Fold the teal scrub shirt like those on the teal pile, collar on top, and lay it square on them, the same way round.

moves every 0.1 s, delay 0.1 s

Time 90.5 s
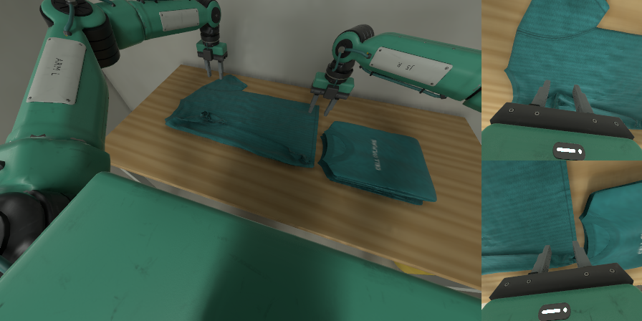C558 R571602370500600500594500467044e626541293 L472602429500600499594500466047e419536353 E518557

R499499493500508500496 L495499489501508500494
R498499490500511500500 L494498486500511500500
R497499489501512500496 L494498485500512500497e490499497
R497499489500513500500 L493499484500512500500e489497496
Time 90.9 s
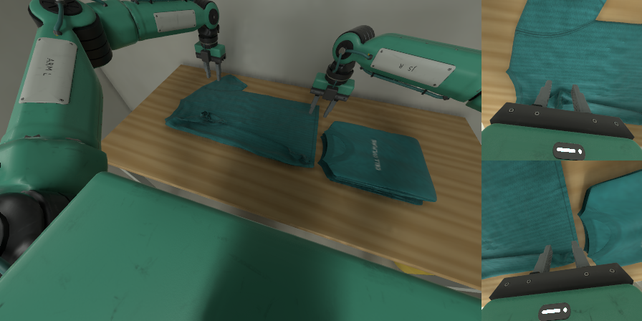C558 R571602368500600499591500458040e627541292 L471602426500600500590500457041e414536352 E518557

R497499488500514500497 L493499483500513500496
R496499487500515500500 L492500482500515500500
R496500487500516500496 L492500482500516500497
R496500486500516500500 L491499481500517500500
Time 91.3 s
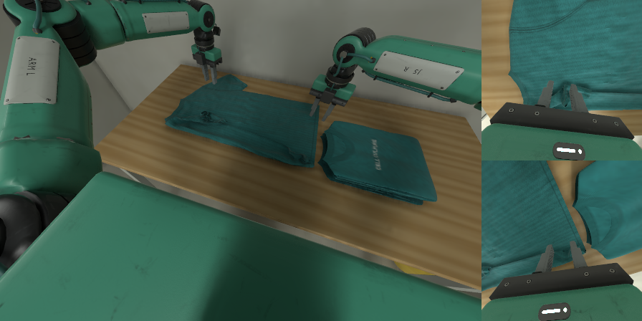C558 R569602363500600500580500440034e629539290 L468602419499600500580501441034e407534349 E518557

R496500485500517500496e503495496 L492499480500517500496
R496500484500518500500 L492500479500518500500
R496501484500519500496 L492501479499518500496
R495501484500519500500 L491501479499519500500e486501493
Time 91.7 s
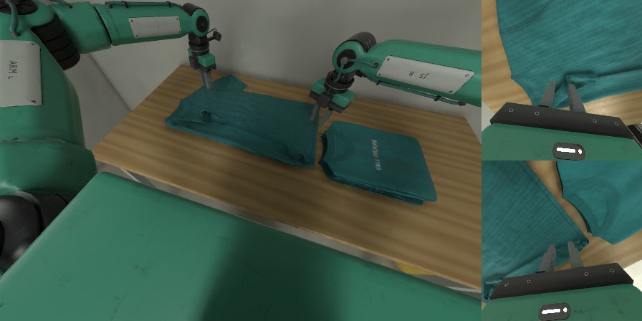C557 R567602358500600500563500422026e631538288 L464602412500600501563501422027e399534346 E518557

R495501484500519500496 L492501479500519500496e486499492
R495501484500519500500 L492501479500519500500
R496502484500519500496 L492501479500519500496
R495502484500519500500 L493502480500519500500
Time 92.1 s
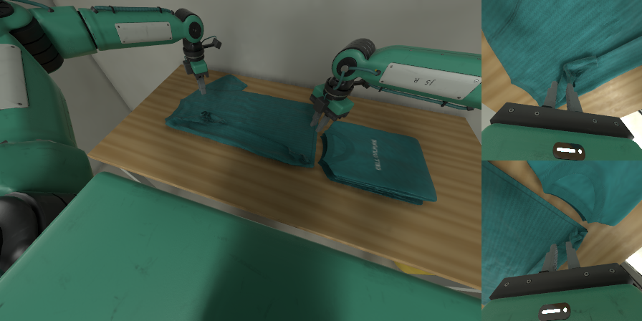C557 R565603351500600500539500408018e632537286 L461603403500600500539500408019e392535342 E518557

R495502484500518500500 L493503480500518500500
R495504485500518500500 L494505480500518500500
R496507485500518500496 L495507481500518500496
R496511486500517500500 L495510483500517500500e492504495
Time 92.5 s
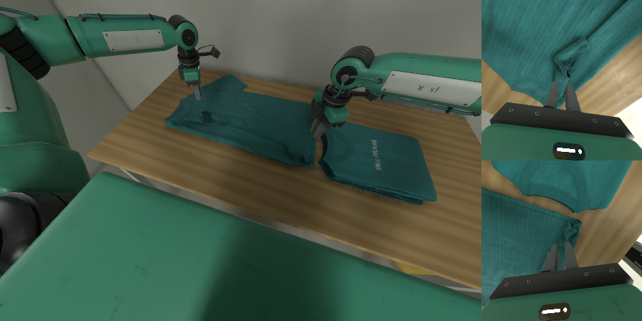C557 R563605345500600501513501401014e634536284 L458605396500600501513501401015e385537338 E518557

R496514486500516500500 L495513484499516500500e492504495
R496516487500515500500 L495515484499515500500e493506496
R497517487500514500500 L495516485500514500500e495506497
R497516488500513500500 L496515487500513500500e495506497
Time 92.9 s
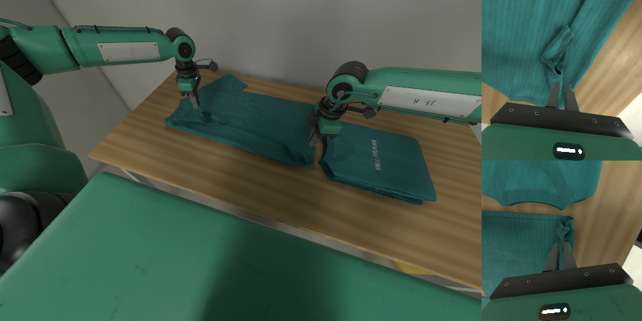C557 R561611340500600501489501401010e635538284 L455611389500600500489500401011e381539336 E518557

R497515489500512500503 L497514488500512500497
R497513491500511500500 L497513488500511500500
R497512492500510500500 L497512490500509500500
R498507494500506500495 L499507494500506500500
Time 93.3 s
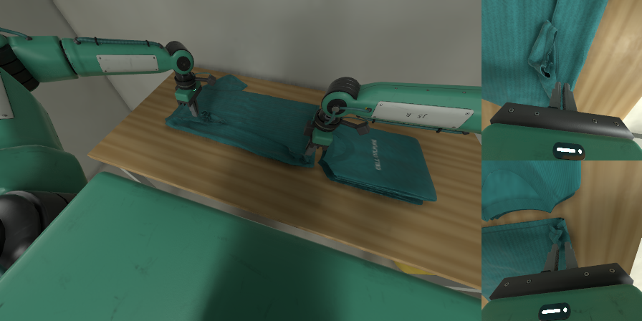C557 R560617336500600500471500404013e635540284 L454617384500600500472500404005e378542334 E518557

hold
R501499499
hold
hold
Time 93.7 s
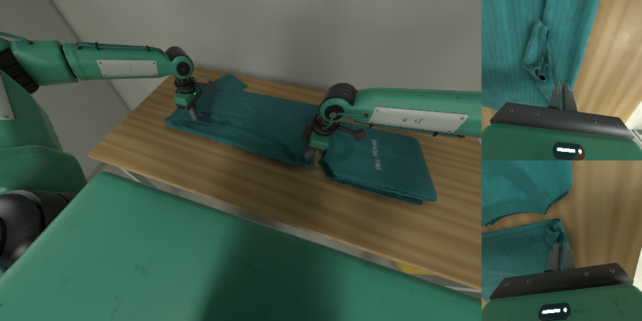C557 R559619335500600500466500406007e635541284 L453619383500600500466500406005e378542333 E518557

hold
hold
hold
R501499500
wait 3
R499504499e499501502 L501503499501500500500
R498509499501500500500e497503504 L501508499
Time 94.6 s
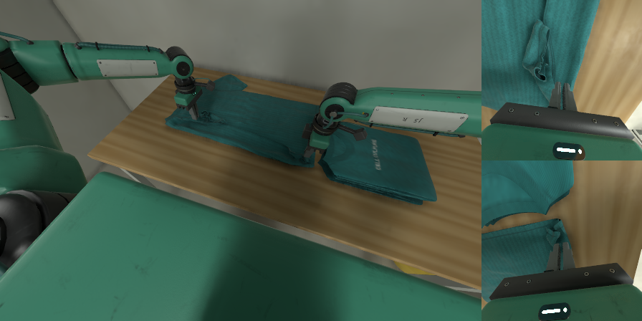C557 R559619335500600500466500406007e635541284 L453619383500600500467500406005e378542333 E518557

R497512499502500500500e497504504 L501512499502500499500
R496514499502500500500 L502513500
R495515499502500499500 L502514499502500499500
R495516500502500499500 L503515499503500499500
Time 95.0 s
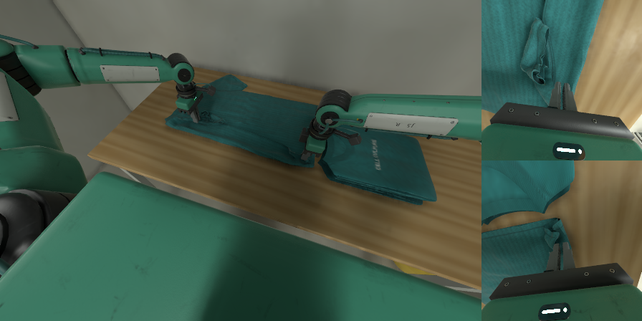C557 R558624335500600502466502406007e634543286 L454624383501600502467502406005e378544334 E518557

R496516500502500499500 L502515499
R496515500503500500500 L502514499502500499500
R497513499 L502512499502500499500
R497510498502500500500 L501509499
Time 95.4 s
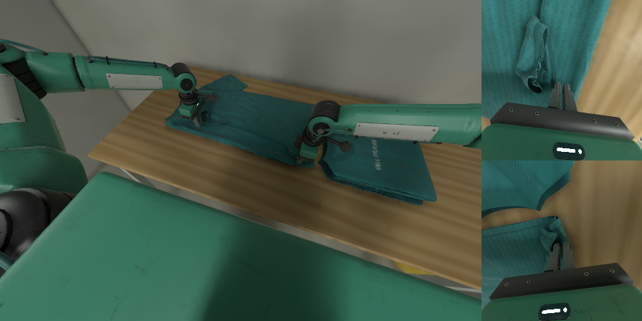C557 R556630336502600504466505406007e632546288 L454630384502600505467505406005e378547334 E518557

R499505499 L501504499501500500500
L501501499501500500500
hold
hold
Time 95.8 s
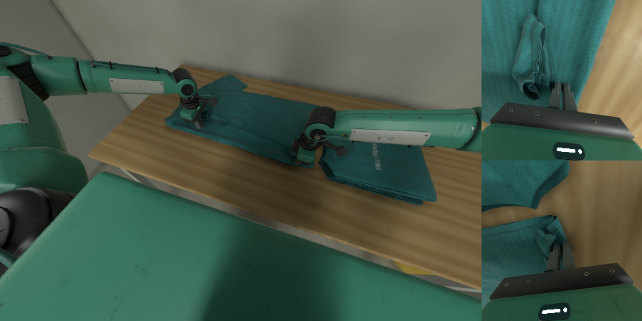C557 R555634336502600507466507406007e632548289 L455634384502600507467507406005e378548335 E518557

L500499499
R500500499
L500500499
R500501499
L501500499
R501501499 L501500499
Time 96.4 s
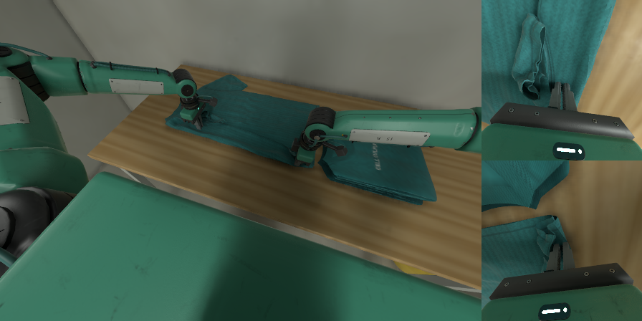C557 R555634336502600507466507406007e632548289 L455634384502600507467507406005e378548335 E518557

hold
L500500499
R500500499 L500500499
R500501499 L500501499
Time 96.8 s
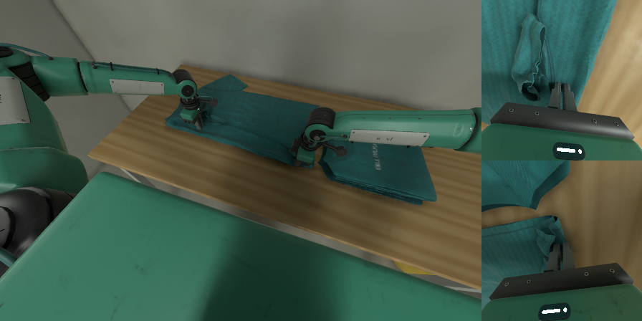C557 R555635336502600507466507406007e632548289 L455635384502600507467507406005e378548335 E518557

R501501499500500500508 L501500499500500500509
R501500501 L502500501
R502500503500500500508 L502500503500500500509
R502499504 L502499504
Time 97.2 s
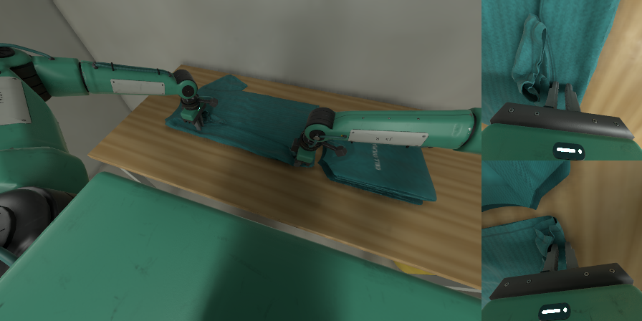C557 R555635336502600507466507406023e632549289 L455635384503600507467507406023e379548335 E518557

R502499503500500500508 L502499504500500500509
R502499503 L502500504
R502499504500500500508 L502500504501500500508
R502499504 L502499504
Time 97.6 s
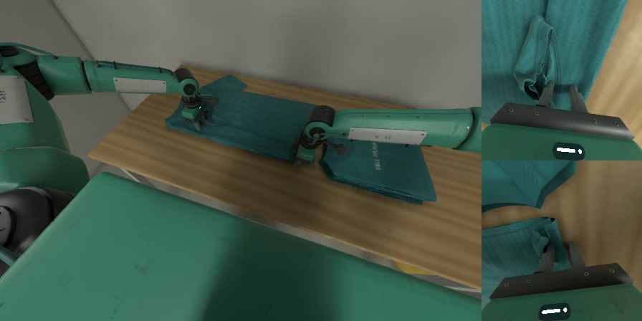C557 R556635338502600507466507406031e631549290 L456635386503600506467507406033e380548336 E518557

R502500504500500500509 L502499504500500500509
R502501504 L502499505
R502500504500500500508 L502500504500500500509
R502500503 L502500504
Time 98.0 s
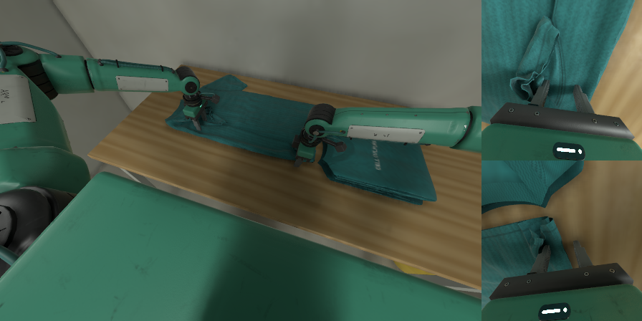C557 R557635340502600506466507406048e631549290 L456635388503600506467507406050e381548337 E518557

R502500503500500500508 L502499503501500500508
R502500504 L502499504
R502500504500500500509 L502500504501500500509
R502500504 L502500504
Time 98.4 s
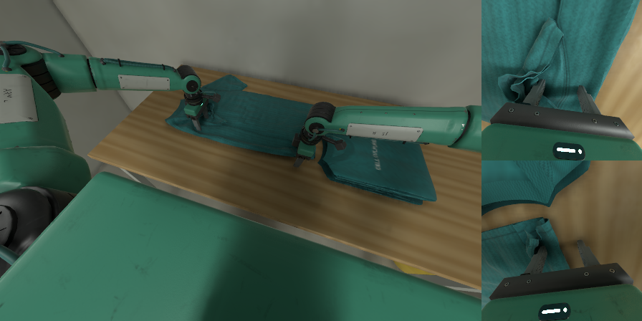C557 R557635342502600506466506406063e631549290 L457634390503600507467507406067e382548338 E518557

R502500504501500500508 L502500504500500500509
R502499504 L502499504
R502500504500500500508 L502499504500500500508
R502500504 L502500504501500500500
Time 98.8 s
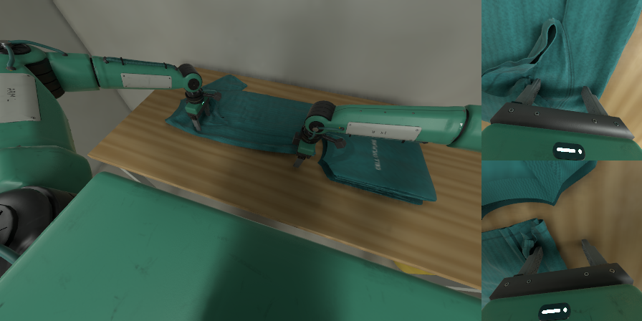C557 R558635344502600507467507406080e630550291 L458634392503600506467507406085e384549339 E518557

R502499503500500500509 L502500504501500500509
R502499504 L502499505
R502500504500500500508 L502499504501500500508
R502500504 L502499504
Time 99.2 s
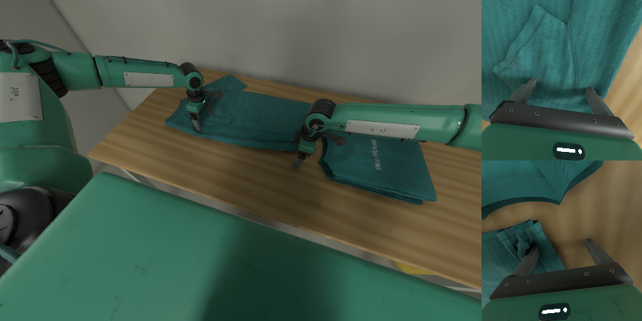C557 R559635346502600507467507406097e630550291 L458634394503600506467507406102e385549340 E518557

R502500503 L502499504
R502500502
hold
hold
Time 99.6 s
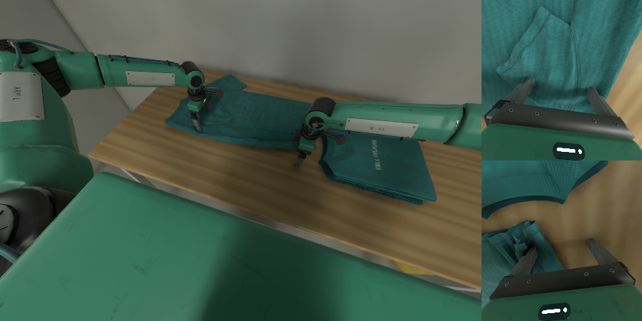C557 R559635347502600506467506406105e630550291 L459634396502600506467507406110e386549341 E518557

hold
hold
R500499499499500500500 L500488500499500501496
R500498499497500501500 L500476501499501501490
R500497498496500502500 L502465503498501501490
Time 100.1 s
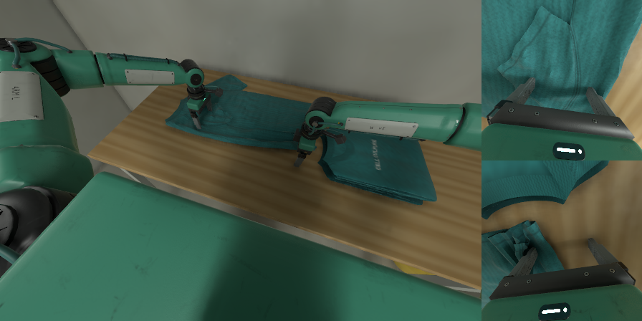C557 R559635347502600505467505406105e630550291 L459631396502600505467506406100e386548341 E518557

R500497497495500502500 L503461505497500501481e507485503
R500497497494500502500 L505459509498500501500
R500497497494500502500 L506462513498500501489
R500497497495500502500 L506468514498500501500
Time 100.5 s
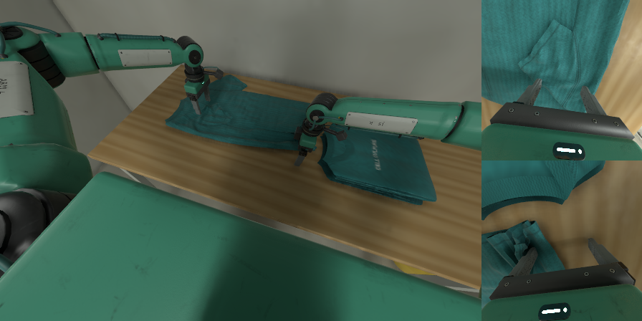C557 R559634347499600497467497406105e629551292 L460616399501600502466502406071e388543341 E518557

R500497498496500502500 L506474514
L504485508
L502493502500500500500
hold
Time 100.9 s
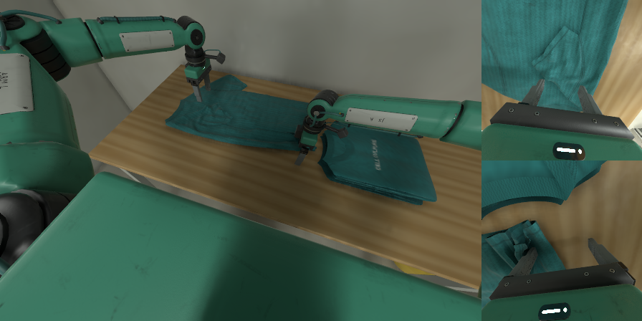C557 R559633346497600493467492406105e629551292 L462607404500600501467501406070e392540343 E518557

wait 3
R500500499
R500501499
hold
R501501498
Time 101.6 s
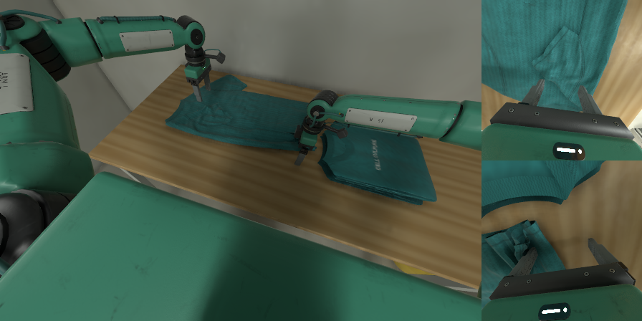C557 R559634346497600493467492406105e629551292 L462607404500600500466501406070e392540343 E518557

hold
R500501498
R499501496
R498501492
R498500490
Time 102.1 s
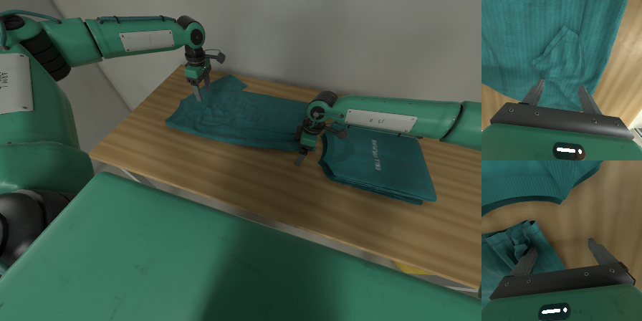C557 R559634346497600493467493406105e629551292 L462607404500600500466501406070e392540343 E518557

R498500491
R498501491499500500500
R498500491
R498500491
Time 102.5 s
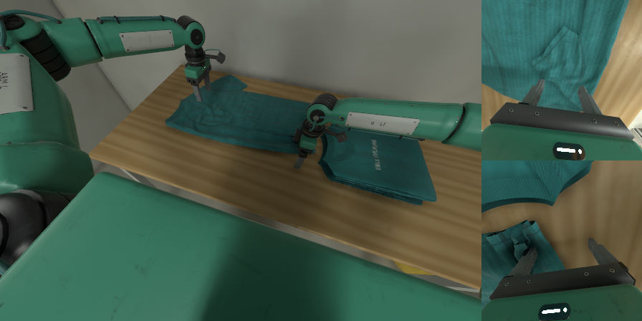C557 R558634343497600493467493406105e630551291 L462607404500600500466501406070e392540343 E518557

R498500491
R498500491
R498500491
R498500490
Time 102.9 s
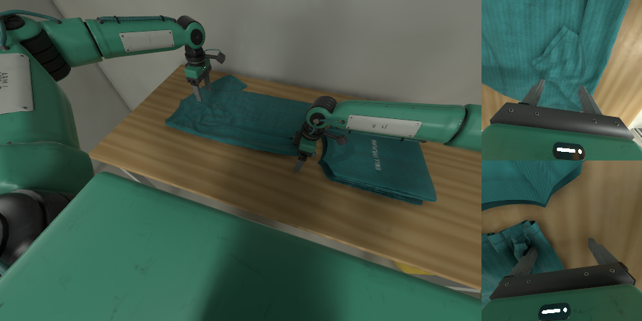C557 R556634340497600493467493406105e630551290 L462607404500600500466501406070e392540343 E518557

R498500490
R498500491
R498500491
R497500491
